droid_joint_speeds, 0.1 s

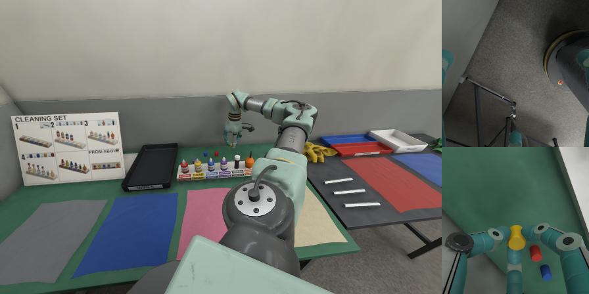R joints 75 105 -78 83 -119 106 68, 231 -709 72, 2 1 -100, 55 83 2, 13, tips 0 -14 146, 14 8 146, -13 6 146. L joints 124 46 -112 82 -107 118 -97, 523 330 239, 0 0 -100, 0 -100 0, 142, tips 0 82 147, 71 -41 147, -71 -41 147. Torso joints 267. Base. Head -69 35. Camera 55 -84 519, 29 -76 -58, -93 -36 0

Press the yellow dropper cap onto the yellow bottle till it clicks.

[-0.10, -0.12, 0.46, 0.36, -0.26, 0.47, 0.27, 1.00, 0.000, 0.000, 0.000, 0.000, 0.000, 0.000, 0.000, 0.000, 0.000, 0.00, 0.00, 0.00, 0.00, 0.00, 0.00, 0.00, 0.00, 0.000, 0.000, 0.000, 0.000, 0.000, 0.000, 0.000, 0.000, 0.000, -0.001, 0.000, 0.000, 0.00, 0.00, 0.00]
